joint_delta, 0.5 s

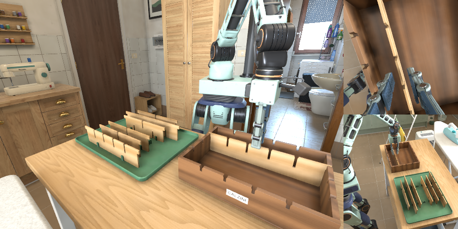R joints -32 39 -10 96 9 45 -61, 511 221 101, 1 0 -100, 98 -19 1, 30. Torso joints 402. Base. Camera 1035 201 364, -83 -43 -36, -45 89 -4

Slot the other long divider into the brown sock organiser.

R589452478499502552393500 B500500500
